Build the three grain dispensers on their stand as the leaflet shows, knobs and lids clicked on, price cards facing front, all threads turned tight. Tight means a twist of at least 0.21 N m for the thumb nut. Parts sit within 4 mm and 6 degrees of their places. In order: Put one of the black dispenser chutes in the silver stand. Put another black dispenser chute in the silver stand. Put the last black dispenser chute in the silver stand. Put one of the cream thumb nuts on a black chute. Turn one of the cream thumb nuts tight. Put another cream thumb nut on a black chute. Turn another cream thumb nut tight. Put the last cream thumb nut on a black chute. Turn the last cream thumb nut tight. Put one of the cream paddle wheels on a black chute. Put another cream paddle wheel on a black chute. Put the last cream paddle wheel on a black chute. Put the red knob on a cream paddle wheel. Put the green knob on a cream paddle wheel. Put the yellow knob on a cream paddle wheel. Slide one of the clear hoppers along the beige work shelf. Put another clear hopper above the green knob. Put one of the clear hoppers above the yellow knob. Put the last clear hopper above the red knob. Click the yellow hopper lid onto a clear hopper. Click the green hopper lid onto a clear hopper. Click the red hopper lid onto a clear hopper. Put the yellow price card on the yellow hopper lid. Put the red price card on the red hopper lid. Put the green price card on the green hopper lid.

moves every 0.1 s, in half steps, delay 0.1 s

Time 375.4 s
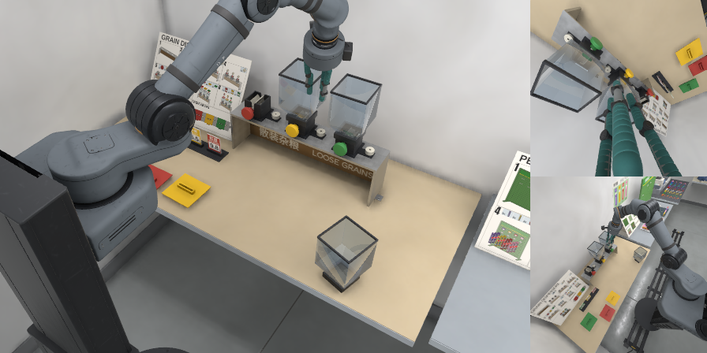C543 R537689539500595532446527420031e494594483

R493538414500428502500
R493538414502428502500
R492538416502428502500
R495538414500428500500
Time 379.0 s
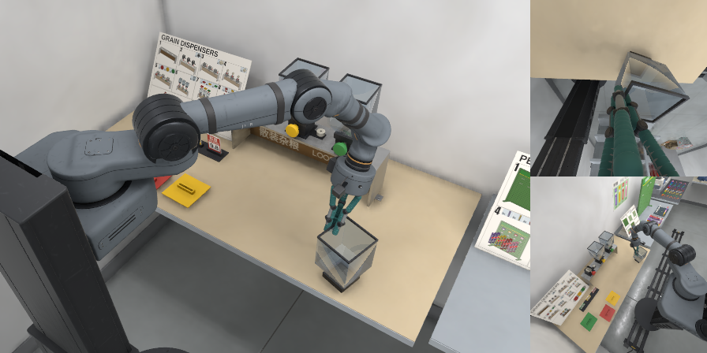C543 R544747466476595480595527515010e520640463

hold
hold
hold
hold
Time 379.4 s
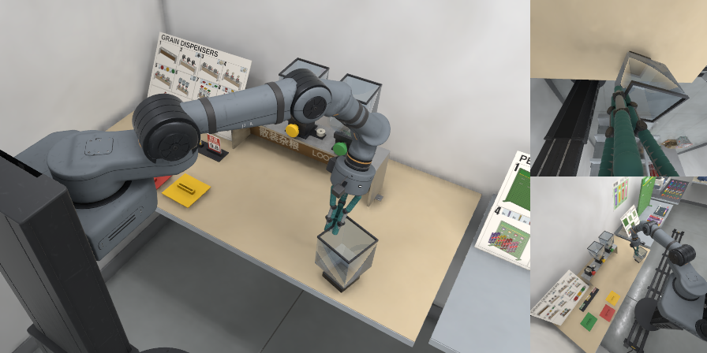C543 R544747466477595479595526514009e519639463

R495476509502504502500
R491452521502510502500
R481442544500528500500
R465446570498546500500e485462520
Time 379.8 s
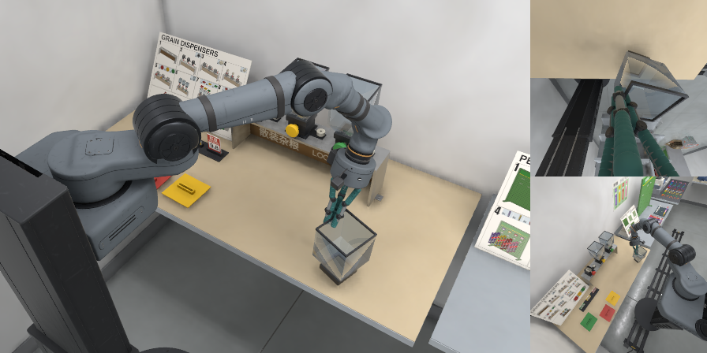C543 R543740469475595482596527509009e519635463

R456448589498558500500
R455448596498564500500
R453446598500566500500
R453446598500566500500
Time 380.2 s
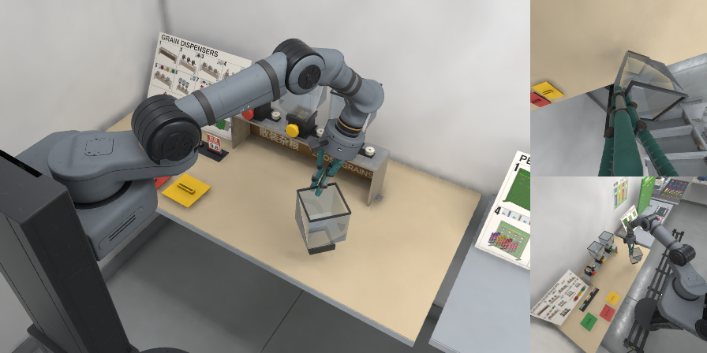C543 R534729489469595494590527465009e515626469

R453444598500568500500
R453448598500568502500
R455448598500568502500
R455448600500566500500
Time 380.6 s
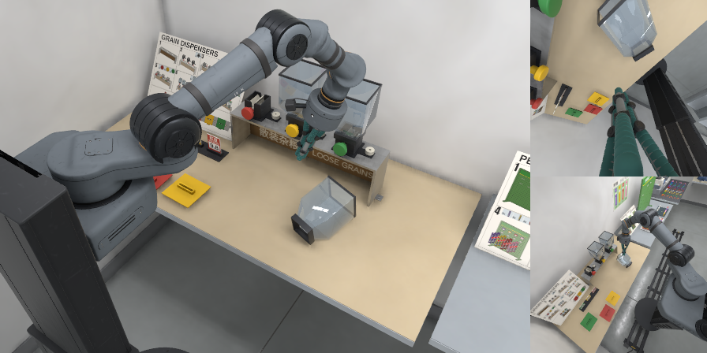C543 R524717511471595510561527426002e508613475

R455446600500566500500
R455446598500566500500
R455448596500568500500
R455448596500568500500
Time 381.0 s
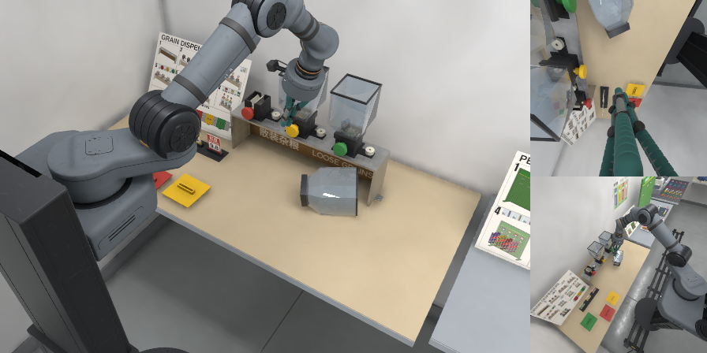C543 R514705533479595523517527405002e497601481

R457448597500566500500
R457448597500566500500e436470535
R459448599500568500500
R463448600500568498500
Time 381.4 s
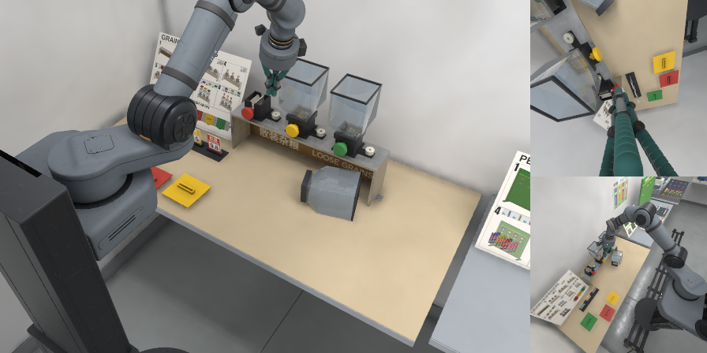C543 R505694554493595530469527409002e484593489

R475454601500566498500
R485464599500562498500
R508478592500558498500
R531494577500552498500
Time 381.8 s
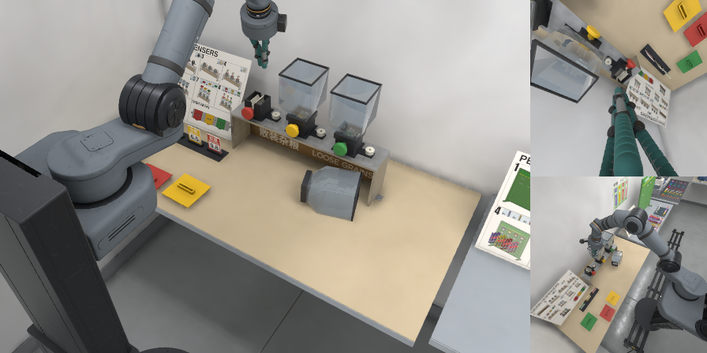C543 R500684576507595531430527433002e470592503

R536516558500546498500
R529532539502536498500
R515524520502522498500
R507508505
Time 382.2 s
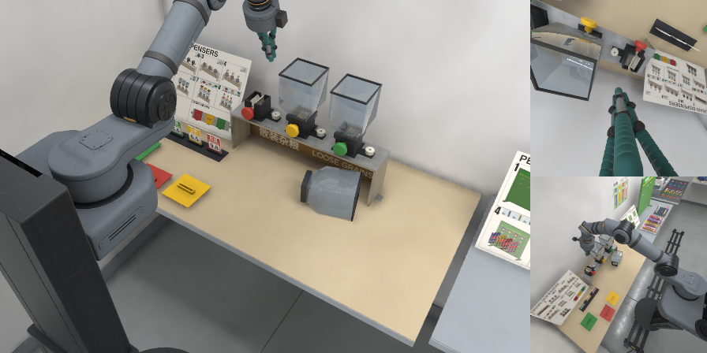C543 R506688588516595527413527458002e467604516

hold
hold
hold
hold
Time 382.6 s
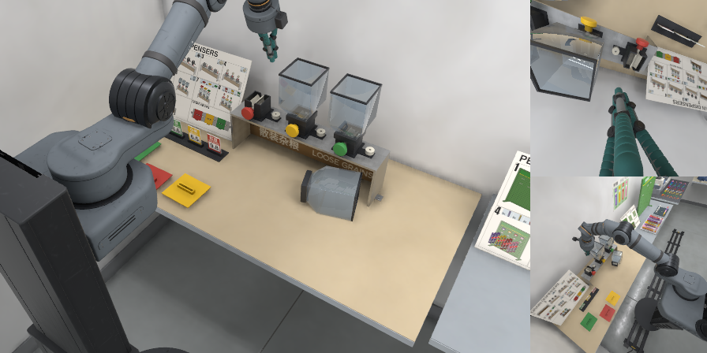C543 R506688588517595527413528459002e467605517

hold
hold
R487500492514488500528
R474500486528478500500e519438430
R471496477532476503500
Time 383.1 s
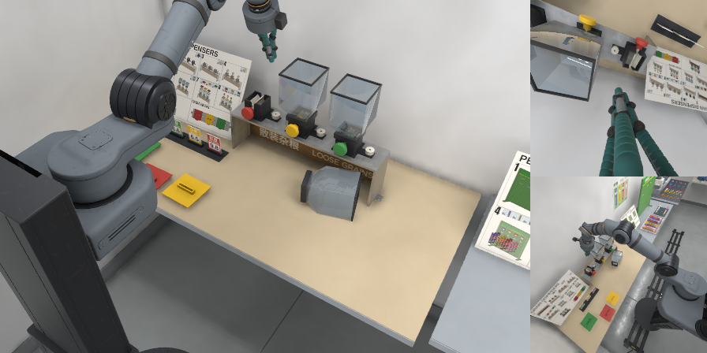C543 R505688588516594531414529457004e468602514

R473494476531476507500
R472496482531476507500
R472498484531476507500
R471496479533474511500
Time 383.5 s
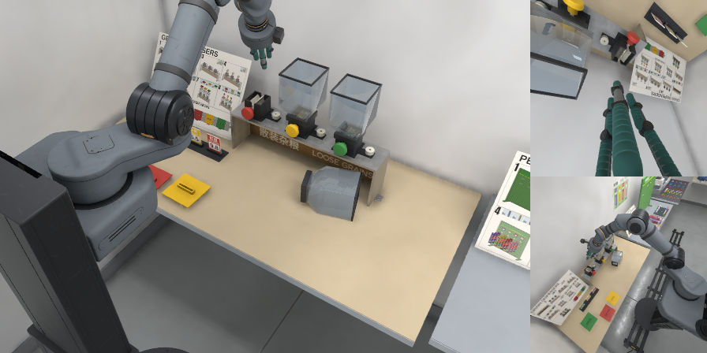C543 R499688584507584554422539451030e473595498

R469492475534472513500e532558408
R462492472540468516500e529574411
R455492475543464521500
R455490477543466523500
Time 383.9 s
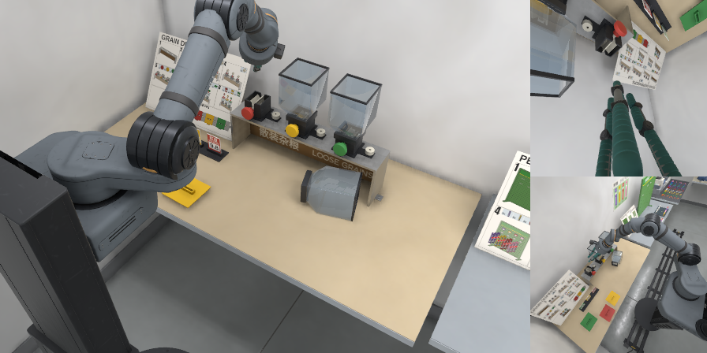C543 R491687578489568572429546446030e479606479

R463490476539470522500
R478494485526480514500
hold
hold
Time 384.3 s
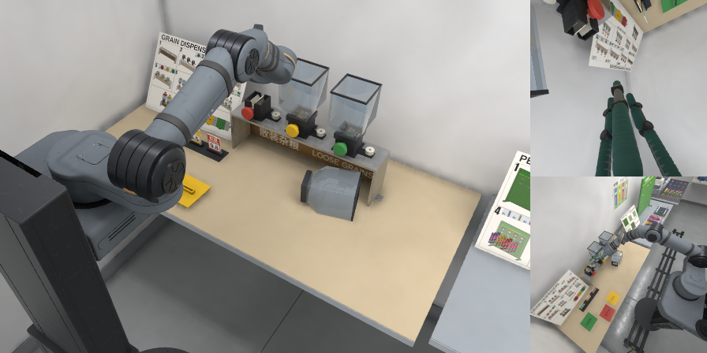C543 R484686573466545582434551445030e484621470

R498500500
hold
B500496500
B500489500
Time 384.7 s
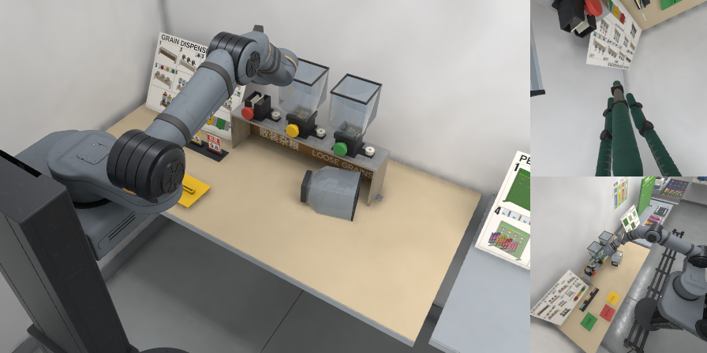C543 R483685574465544583435552445030e484621470

B500480500
B500472500
B500464500
B501458500
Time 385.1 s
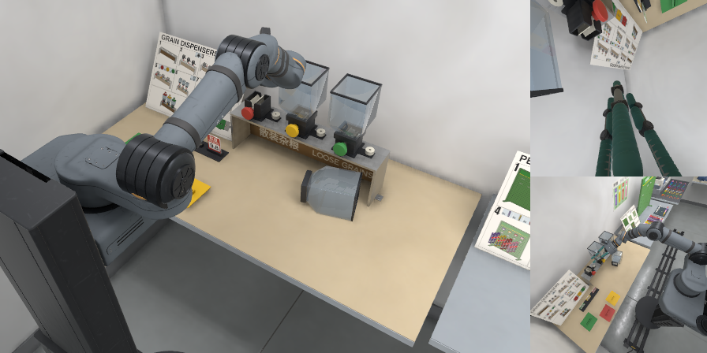C543 R489686569465544582435552445030e491621465

B501451500
B500446500
B501441500
B501437499
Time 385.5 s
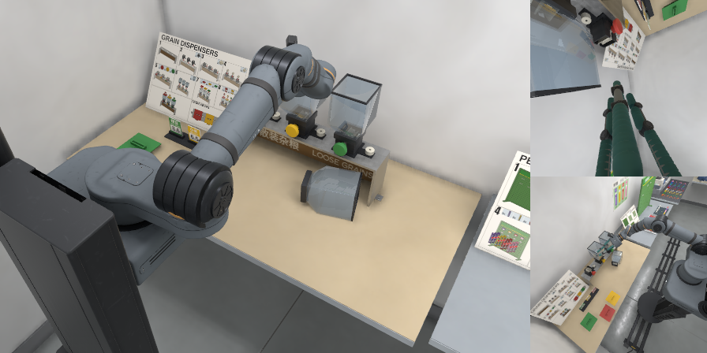C543 R507686558465544582435551445030e508622454

B500433499
B501431500
B501431500
B501431500
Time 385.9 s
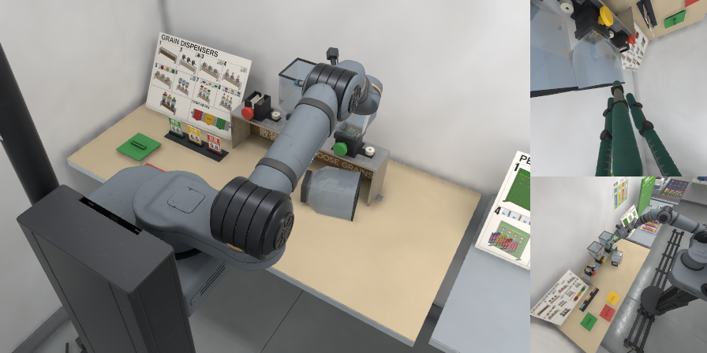C543 R532685542465544583434551445030e533622438

B501432500
B501434500
B501437500
B500441500
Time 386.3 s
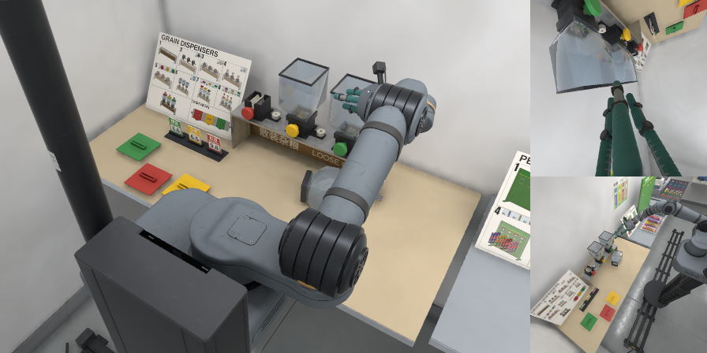C543 R560685523465544583434551445030e564622417

B501446499
B501451499
B500458500
B501465500
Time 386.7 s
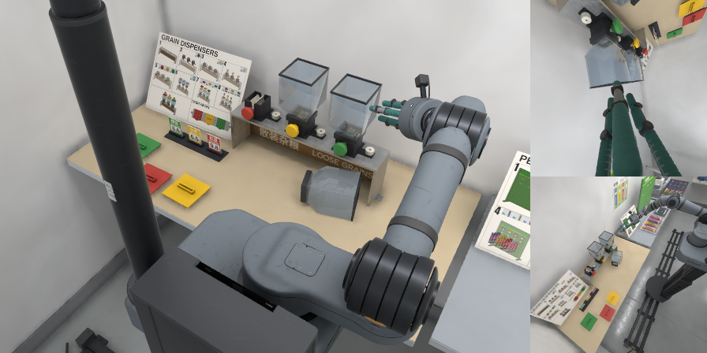C543 R578685511465544583434551445030e578622408

B501473500
B500481500
B500490500
hold
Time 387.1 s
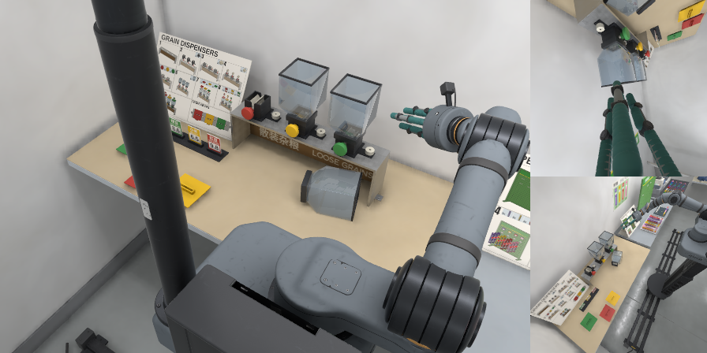C543 R589686505465544583434551445030e589622401

hold
hold
hold
hold
